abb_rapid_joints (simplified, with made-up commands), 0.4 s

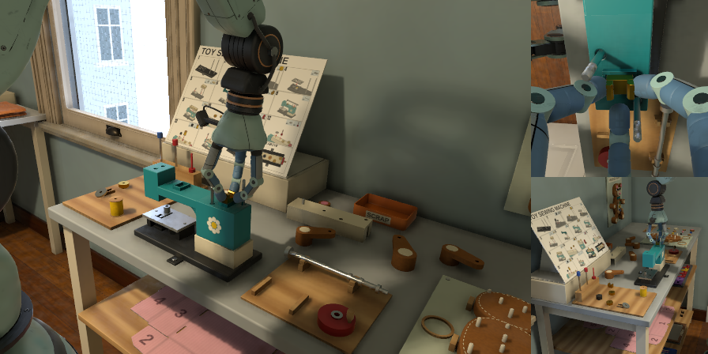R joints 3 17 116 6 44 23, 390 -2 137, -8 7 -99, 86 -50 -11, 19, tips 0 -19 146, 18 10 146, -12 7 144. Torso joints 271. Base. Camera -125 -429 435, 76 53 -37, 58 -81 5
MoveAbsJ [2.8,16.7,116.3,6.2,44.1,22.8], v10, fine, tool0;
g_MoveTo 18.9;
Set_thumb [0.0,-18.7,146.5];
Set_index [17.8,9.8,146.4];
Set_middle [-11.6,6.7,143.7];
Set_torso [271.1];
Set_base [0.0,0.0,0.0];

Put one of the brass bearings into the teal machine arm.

MoveAbsJ [-0.8,14.0,120.8,-2.3,37.3,32.8], v100, fine, tool0;
g_MoveTo 3.6;
Set_thumb [0.0,-14.0,144.7];
Set_index [12.6,3.3,143.4];
Set_middle [-11.3,6.6,143.5];
Set_base [0.2,-0.2,0.0];
